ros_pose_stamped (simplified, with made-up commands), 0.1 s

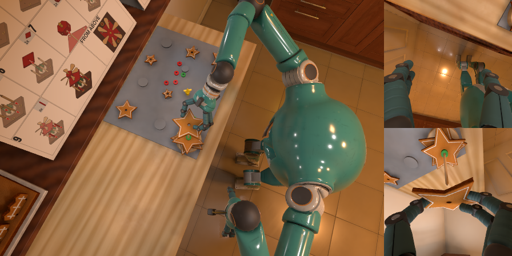R 487 -14 240, 38 48 -79, -74 67 5, 61, tips 0 -44 145, 12 40 137, -12 28 134. L 325 296 229, 1 1 -100, 0 -100 -1, 126, tips 0 75 145, 12 -74 147, -12 -74 147. Base. Camera 468 273 1058, 1 -31 -95, -100 -10 2
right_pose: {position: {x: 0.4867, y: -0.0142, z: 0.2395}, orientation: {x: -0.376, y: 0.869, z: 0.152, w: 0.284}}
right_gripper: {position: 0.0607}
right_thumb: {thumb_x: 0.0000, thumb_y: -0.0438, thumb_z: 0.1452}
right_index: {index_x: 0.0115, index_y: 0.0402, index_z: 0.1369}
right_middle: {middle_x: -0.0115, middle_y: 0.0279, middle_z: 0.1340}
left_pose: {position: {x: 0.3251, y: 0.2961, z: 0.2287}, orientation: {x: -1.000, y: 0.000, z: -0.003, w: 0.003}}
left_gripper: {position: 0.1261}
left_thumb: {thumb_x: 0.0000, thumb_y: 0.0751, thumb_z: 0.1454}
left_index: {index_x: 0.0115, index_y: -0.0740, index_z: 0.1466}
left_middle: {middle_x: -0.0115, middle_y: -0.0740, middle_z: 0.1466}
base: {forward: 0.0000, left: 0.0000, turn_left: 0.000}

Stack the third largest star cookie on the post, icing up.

right_pose: {position: {x: 0.4881, y: -0.0138, z: 0.2315}, orientation: {x: -0.369, y: 0.872, z: 0.150, w: 0.285}}
right_gripper: {position: 0.0458}
right_thumb: {thumb_x: 0.0000, thumb_y: -0.0325, thumb_z: 0.1438}
right_index: {index_x: 0.0115, index_y: 0.0281, index_z: 0.1348}
right_middle: {middle_x: -0.0115, middle_y: 0.0279, middle_z: 0.1341}
left_pose: {position: {x: 0.3249, y: 0.2962, z: 0.2289}, orientation: {x: -1.000, y: 0.000, z: -0.003, w: 0.003}}
base: {forward: -0.0001, left: 0.0000, turn_left: 0.000}
